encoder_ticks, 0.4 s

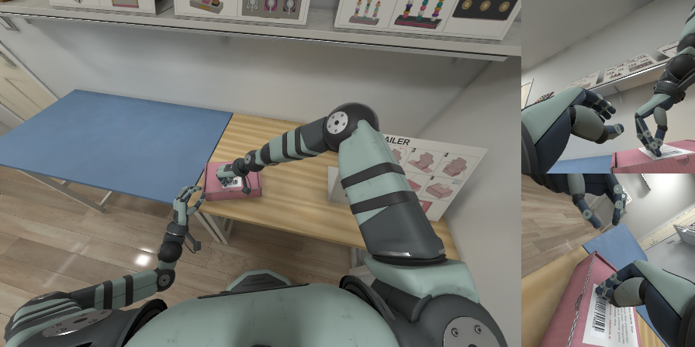R joints 109 0 34 89 -9 -2 -64, 499 95 86, 6 14 -99, 31 94 15, 0, tips 12 43 101, 20 38 104, 3 41 104, -10 42 102. L joints 17 57 95 112 -72 -15 -109, 430 171 146, 76 -63 -17, -42 -26 -87, 19, tips 13 -23 104, 17 -56 105, 3 -55 105, -11 -56 102. Torso joints 772. Base. Head -6 55. Camera 124 -5 675, 57 -6 -82, -10 -99 0
3288,2050,2434,3055,1949,2025,1317,0,12,43,101,20,38,104,3,41,104,-10,42,102,2247,2696,3132,3328,1229,1881,804,19,13,-23,104,17,-56,105,3,-55,105,-11,-56,102,772,0,0,2048,1981,2675

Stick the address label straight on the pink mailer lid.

3287,2067,2420,3067,1940,2022,1305,0,11,38,102,20,41,105,3,41,105,-10,43,102,2248,2695,3133,3326,1231,1882,805,19,13,-23,104,18,-55,106,3,-55,105,-11,-56,102,772,0,0,2048,1981,2675
